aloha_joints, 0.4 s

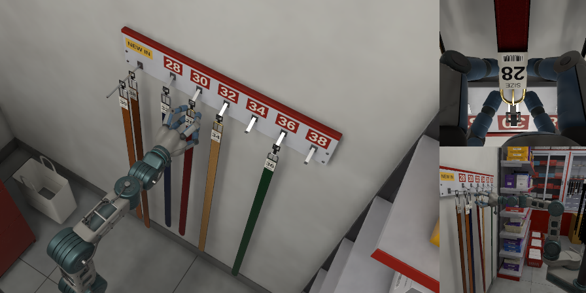R joints -53 30 -5 99 -8 -4 -45, 660 389 1263, 86 51 0, -36 61 71, 49, tips 0 -33 156, 33 0 157, 0 36 157, -34 0 157. Torso joints 472. Base. Camera 201 -415 2443, 34 46 -82, 87 -49 9
[-0.921, 0.531, -0.085, 1.724, -0.141, -0.067, -0.793, 0.31, 0.000, -0.033, 0.156, 0.033, 0.000, 0.157, 0.000, 0.036, 0.157, -0.034, 0.000, 0.157, 0.472, 0.000, 0.000, 0.000]

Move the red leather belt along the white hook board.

[-0.921, 0.530, -0.073, 1.742, -0.141, -0.097, -0.797, 0.22, 0.000, -0.014, 0.148, 0.001, 0.002, 0.141, -0.002, 0.001, 0.139, 0.000, 0.002, 0.139, 0.472, 0.000, 0.000, 0.000]
